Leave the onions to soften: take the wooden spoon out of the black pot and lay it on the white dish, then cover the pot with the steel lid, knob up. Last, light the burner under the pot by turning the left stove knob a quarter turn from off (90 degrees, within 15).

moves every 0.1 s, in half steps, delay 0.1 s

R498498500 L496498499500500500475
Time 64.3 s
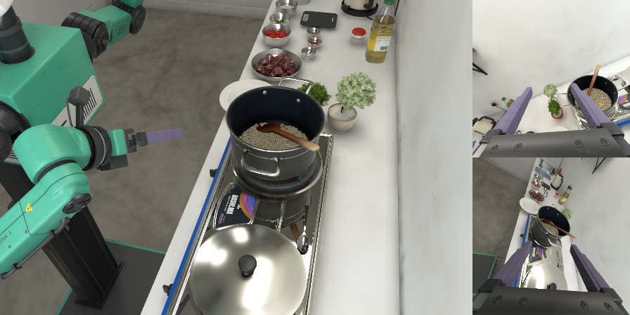C547 R460627385552553567585456470080e379639317 L488598497590537478464535413080e413641533

L496514501502502502500
L493536503501506506500
L489564504502510511500
L487590504506516515500
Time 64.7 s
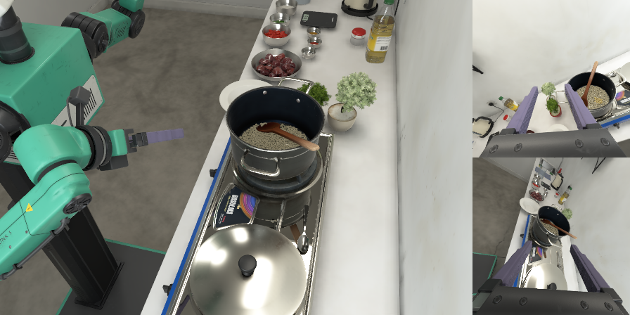C547 R460627385551553567585456470080e380639317 L487606498587542475459534415055e410647531

L490602498505520517500
L496606487504522515500
L504602472500524512500
L511596457499526508500
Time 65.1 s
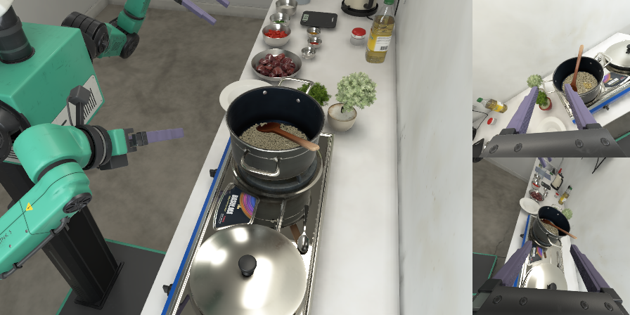C547 R460627385551553567585456470080e380639317 L487630495577551462442531424055e403660524

L521584443497526504500
L529572432494526499500
L535558422490526496500
L540544415487526492500
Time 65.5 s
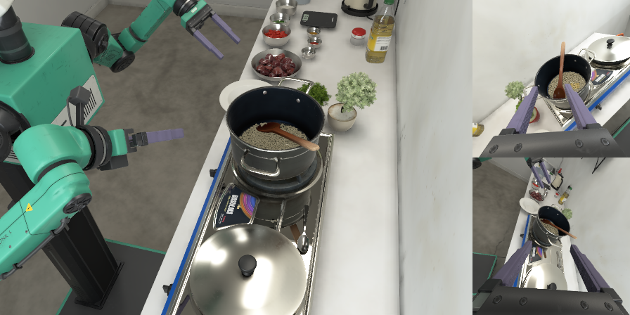C547 R460627385552553567585456470080e380639317 L493647480567549445428528436055e401666519

L545536410487524490500
L547530410487522490500
L549526410489520492500
L551524411493516495500
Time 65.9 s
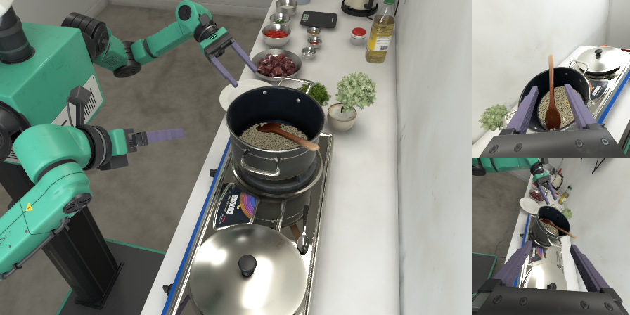C547 R460627385552553567585456470080e380639317 L504655460559540430419527448055e409669515

L556522416498512500500
L557522418504510503500
L561522423509506507500
L566520425514500514500e598474459
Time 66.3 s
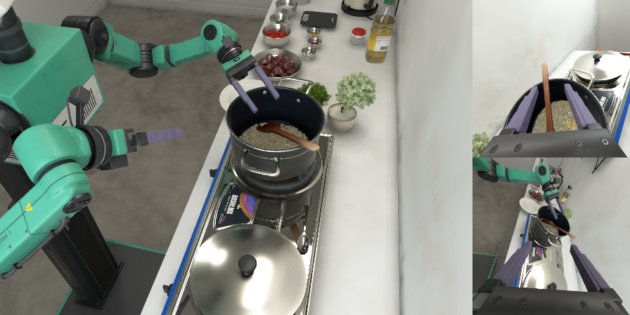C547 R461627385552553567585456470080e379639317 L517661441551543426414526456055e427666510

L565516435519496519500e598468447
R496500499 L559512449523492522500
L546506465522490518500
L532500479516490513500
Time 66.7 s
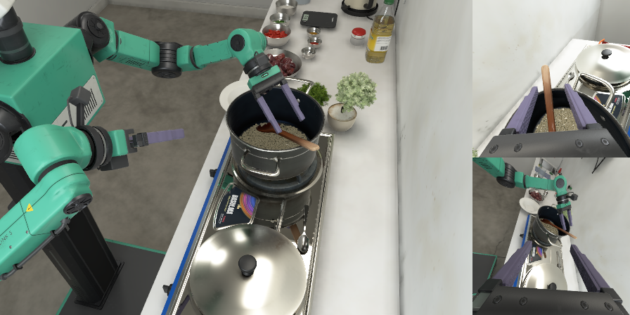C547 R461627385552553567585456469080e379639317 L529664429546559434412520457055e442661501

L517498493511492508500
R495498503
L501496506
hold
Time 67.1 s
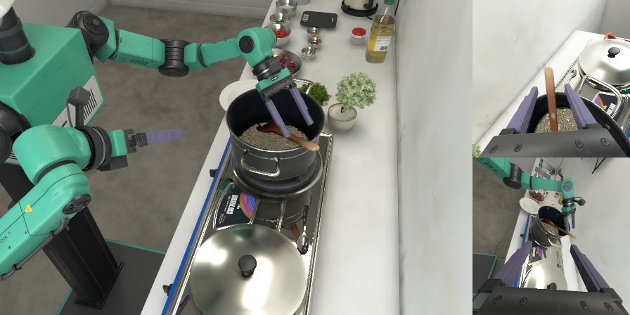C547 R460627385552553567585456470080e379638317 L533665427545566440413518455055e449656496

L500498502
hold
L500502498
L506514489
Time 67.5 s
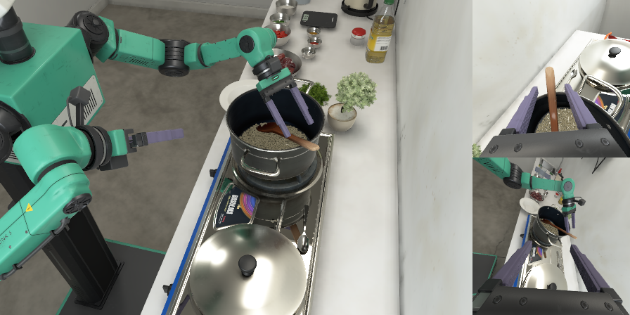C547 R460627385551553567585456470080e379639317 L533665427545566440413518454055e449656496

L513526480
L520536473
L523542469
L520538473
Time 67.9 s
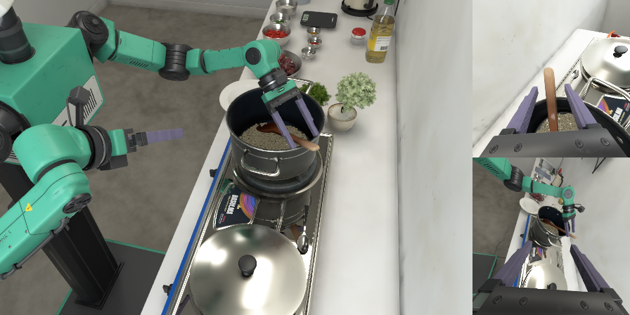C547 R460627385552553567585456470080e379639317 L537672422545566440413518455055e450657492

L515528480
L506512491
hold
L498498502
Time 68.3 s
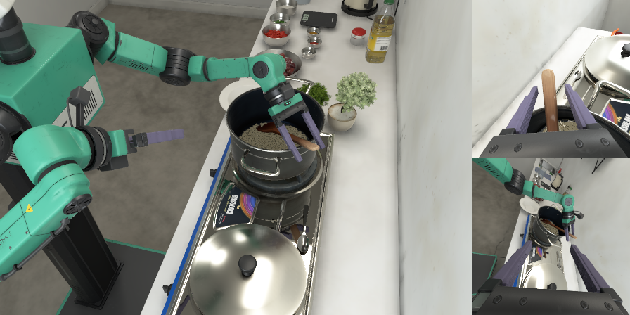C547 R460627385551553567585456470080e379639317 L540677418545566440413518454055e452657488

L498498502500500500460
L498498500500500500460
L498498500498500500460
L498498500498500500460
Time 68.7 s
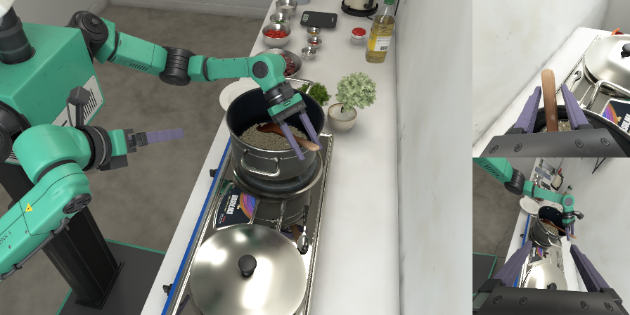C547 R460627385551553567585456470080e379639317 L540677418545566440413518454026e452657487

L498498502500500500500
hold
L498494502
L498476498
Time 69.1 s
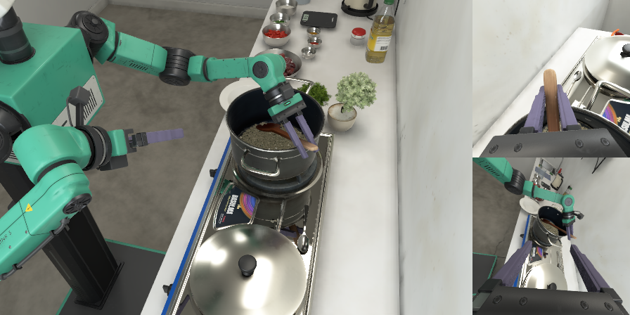C547 R460627385551553567585456470080e379639317 L540677418545566440413518454021e452657487

L501454496
L499434492502500500500
L500418490504500501500
L500410488506500503500
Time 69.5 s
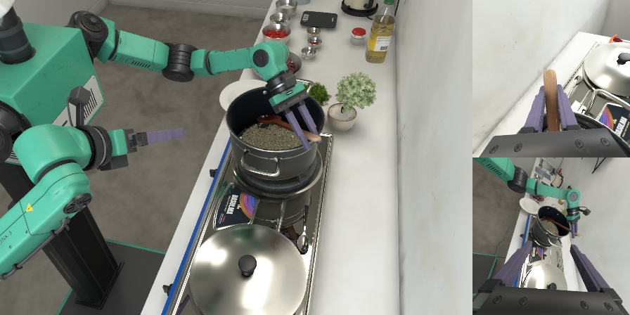C547 R460627385551553567585456470080e379639317 L540663416545566441413519454021e456651486

L502406488506500503500e529444468
L501408492506500503500
L499416494506500501500
L498434498
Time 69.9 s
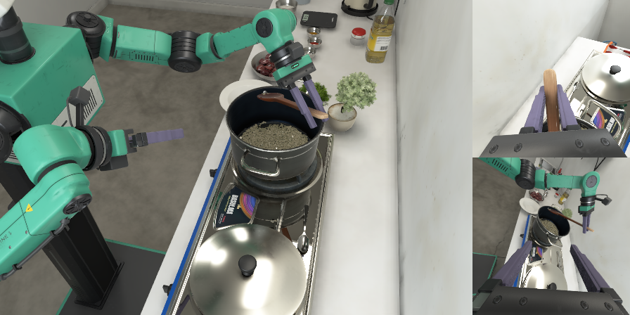C547 R460627385551553567585456470080e379638317 L541646414544569443413518455021e460641481

L498454500502500500500
L498476502
hold
hold
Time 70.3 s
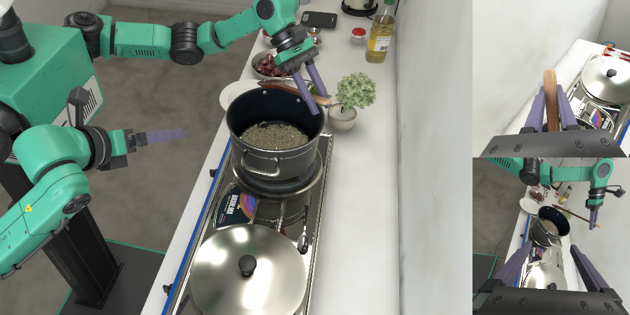C547 R460627385552553567585456470080e379638317 L541638413544570444412519455021e463634479

hold
hold
L495498503
hold
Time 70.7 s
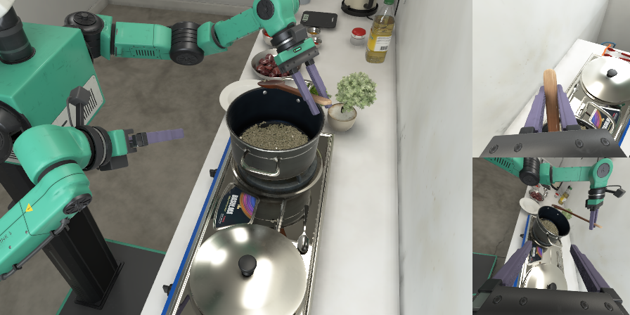C547 R460627385551553567585456470080e379638317 L541638413544570444412519455021e462634479

L495496503
hold
hold
L495500505502502500500
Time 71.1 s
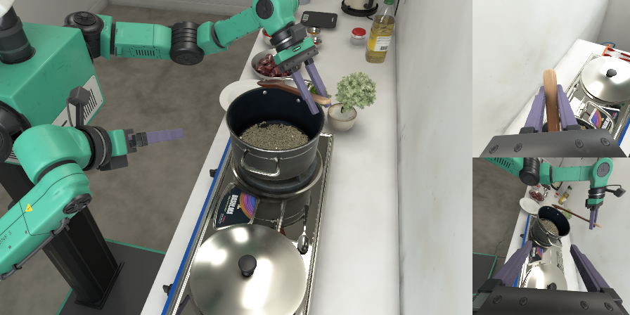C547 R460627385551553567585456470080e379638317 L541638413544570444413519455021e462634479

L483504518502508498500
L466508535502514498500
L449514557505524497500
L434518573505532495500
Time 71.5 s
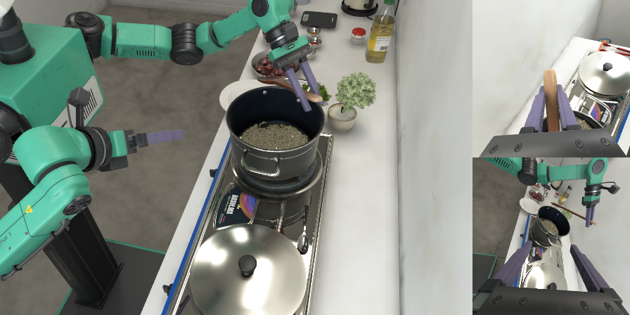C547 R460627385551553568585456470080e379638317 L536639418540571442410521463021e461637483

L427520578505534495500e470538560
L427520580507536497500e467532556
L429522580509536497500e467522556
L432524582509534495500
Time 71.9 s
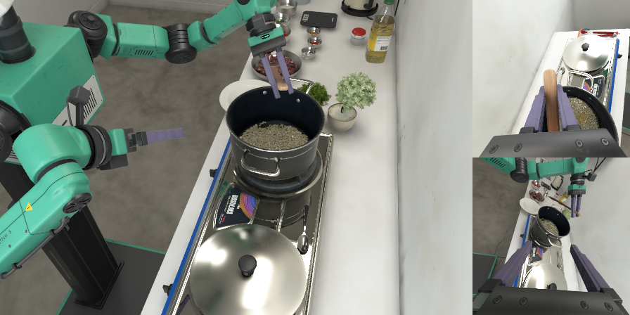C547 R460627386551553567585456470080e379638317 L521644436529571436405527487021e454645497

L438524585507530495500
L443524590505526495500
L452526596505522493500
L462528599507518493500e453504543
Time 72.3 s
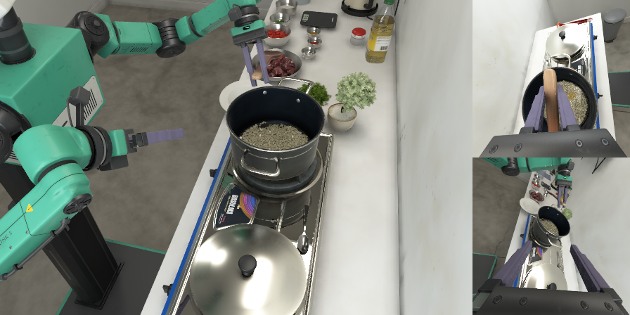C547 R460627385551553568585456470080e379639317 L508650458519573434406533510021e441649514

L470528601507514493500e450494545
L474532599505512493500e446486548
L475538595505510493500e450496535
L474548589507510493500
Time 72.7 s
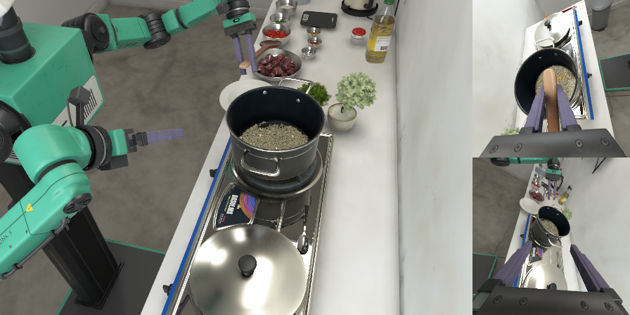C547 R460627385551553567585456470080e379639317 L502658479517574435410538520021e429649523

L469564578509512493500
L465576567509512493500
L462586551511514496500
L460592536511514498500
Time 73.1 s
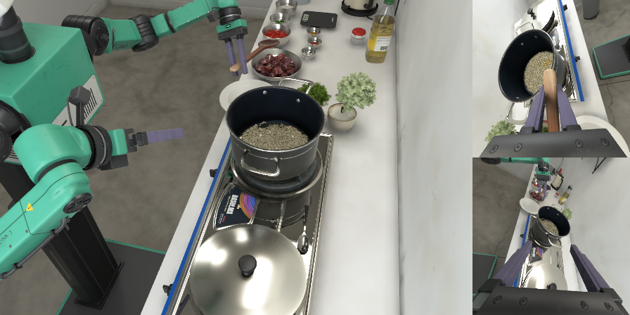C547 R460627386551553567585456470080e379639317 L495674494515577438414542531021e419654525

L459596526511514498500
L458598522512514498500
L458598520512514498500
L456596519511514498500e463526488
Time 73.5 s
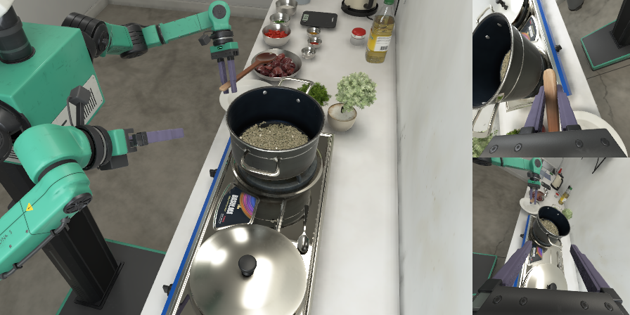C547 R460627385551553567585456470080e379639317 L487696499510581442419540543021e410659524

L458596520511514498500
L460596520511512498500
L461596518511512496500
L463594516513512496500
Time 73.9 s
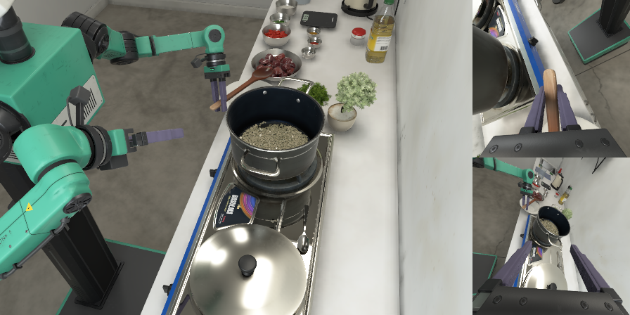C547 R460627385551553567585456470080e379639317 L479715503506584447424539553021e405663522

L476584512513508496500
L491572507511502494500e493518483
L498554502
L498536500
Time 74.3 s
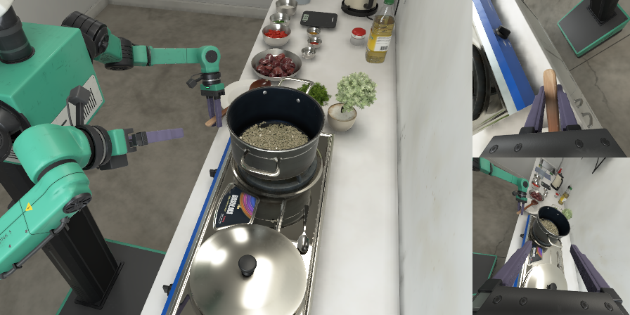C547 R460627386551553567585456470080e379639317 L475733505506588453428537559021e402666519

L498518500502500498500
hold
hold
hold
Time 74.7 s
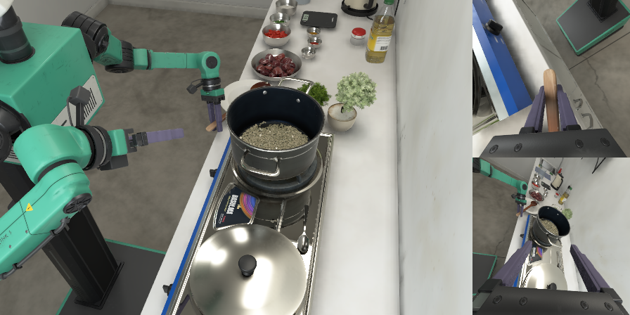C547 R460627385551553567585456470080e379639317 L475737505507588454429537560021e402667518

hold
hold
hold
hold
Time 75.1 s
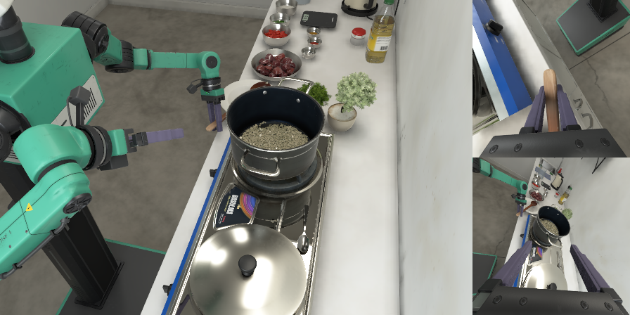C547 R460627385551553567585456470080e379639317 L475737505507588454429537559021e402667518

hold
L498498500500500500529
hold
hold
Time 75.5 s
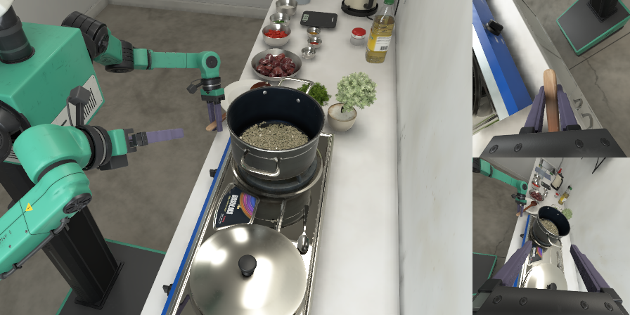C547 R460627385551553567585456470080e379639317 L475737505507588454429537559035e402667518

hold
hold
hold
L497488504
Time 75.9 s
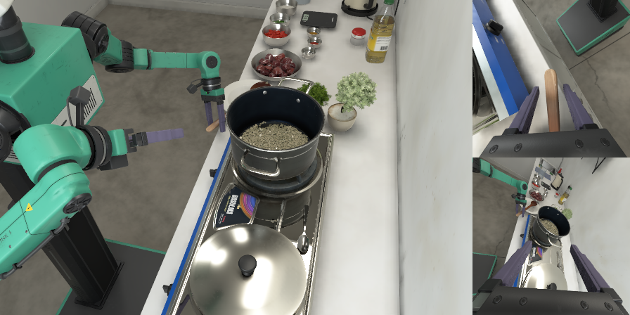C547 R460627385551553567585456470080e379639317 L475737505507588454429537559050e402667518

L496470514
R503510496502504502490 L493448521498498500490
R515528492503510505500 L490430523497492504500
R530548487505518509500 L489434508496486510500e490486513
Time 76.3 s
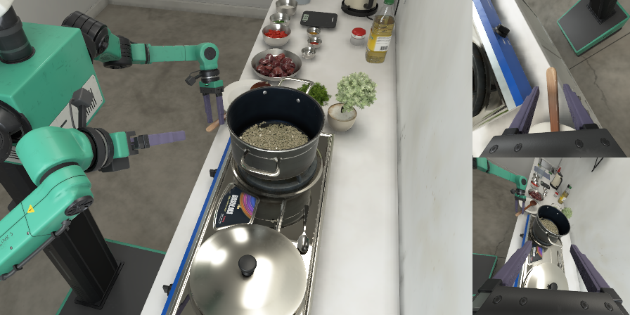C547 R462629385552553567585458467075e379639317 L474729509508588453428537558047e401665520

R544568479508526513500 L489454480492478515500
R551580470510530516500 L490468462489472519500
R553582462508532515500 L490474458489472519500
R550578455508534513500 L488474458491472519500
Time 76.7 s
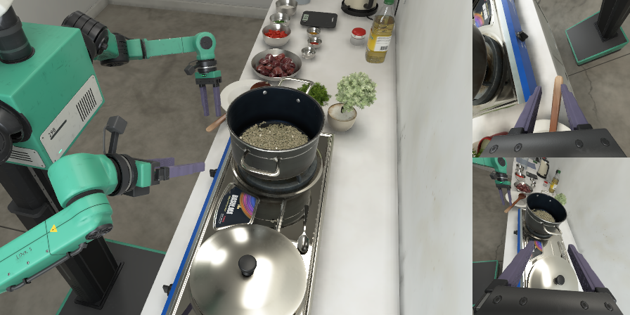C547 R472645380559555559580469449070e377641318 L472719504507586450415531542040e398663521

R549576449508534511500 L488474460491472519500
R548576443508534511500 L488476460489472517500
R544576440510536512500 L488476460489472517500
R539576443511536510500 L488474458489472519500
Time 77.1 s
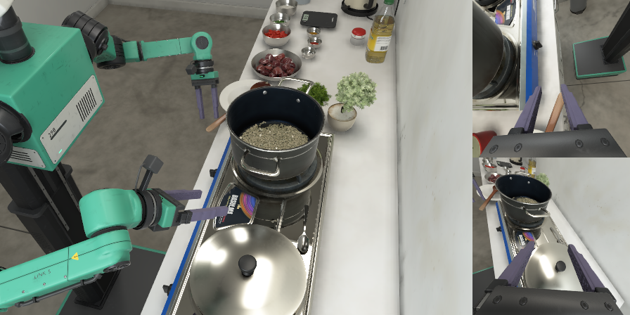C547 R484664367568558546565482426070e377646319 L470713494507583445403519517040e394665519

R534580449511536508500 L490474458489470519500e490514484
R528584454513534508500 L490476462489472517500e488516484
R518584460515532506500 L490476462491474517500e490512486
R511574471514530504500 L491480466492476515500e492508489
